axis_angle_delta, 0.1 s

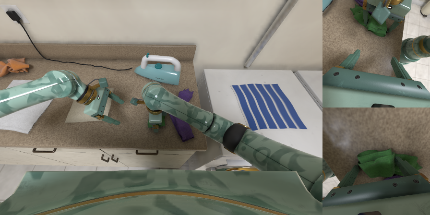R 379 22 920, 10 1 -99, 99 -1 10, 105. L 373 177 997, 0 -57 -82, -100 1 -1, 89. Base. Head 0 58. Camera 105 0 1460, 53 0 -85, 0 -100 0

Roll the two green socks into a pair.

right position: -0.4 0.0 0.1; rotation: -0.04 -1.00 0.04 0.4; gripper: 10.2
left position: 0.0 0.0 0.0
base: 0.0 0.0 0.0
